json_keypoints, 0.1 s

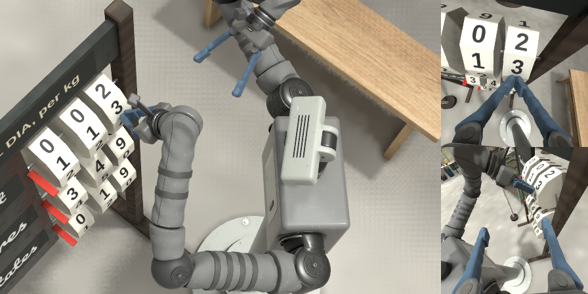R 262 -205 1428, 60 60 -53, 66 -74 -10, 124. L 486 -116 1366, 51 -44 -74, -65 -76 0, 0. Camera 416 667 3048, -9 -38 -92, -100 3 8
{"right": {"points": [189.7, -277.7, 1491.2, 214.3, -151.8, 1435.2, 309.3, -259.0, 1421.0]}, "left": {"points": [424.5, -63.8, 1454.2, 479.4, -124.0, 1365.6, 492.4, -108.7, 1365.6]}}

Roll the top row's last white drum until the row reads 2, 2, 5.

{"right": {"points": [190.2, -277.7, 1491.0, 214.8, -151.9, 1435.0, 309.8, -259.1, 1420.8]}, "left": {"points": [419.6, -59.3, 1412.2, 474.2, -119.4, 1323.3, 487.1, -104.2, 1323.2]}}
